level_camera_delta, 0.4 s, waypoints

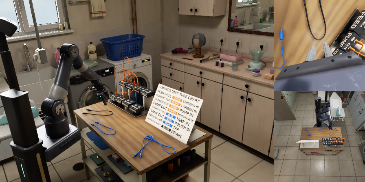R -296 816 1818, 18 95 25, 10 -27 96, 28. Base. Camera 935, -2 37 93, 100 6 0

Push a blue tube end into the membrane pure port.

R475512433507526549500 B500500500
